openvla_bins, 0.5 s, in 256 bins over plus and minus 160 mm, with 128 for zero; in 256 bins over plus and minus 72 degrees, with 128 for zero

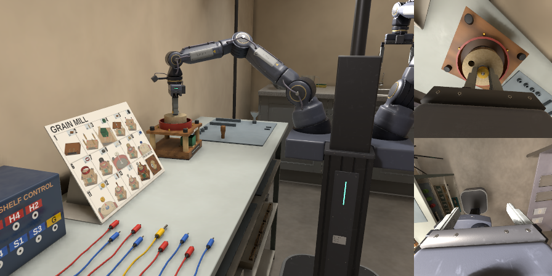R 889 -365 1610, 0 96 26, 94 9 -34, 110. L -141 -120 1514, 0 96 26, -21 -26 94, 26. Base. Camera 474, 0 -96 -27

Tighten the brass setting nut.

128 128 128 128 128 128 255 127 128 128 128 213 151 38 128 128 128
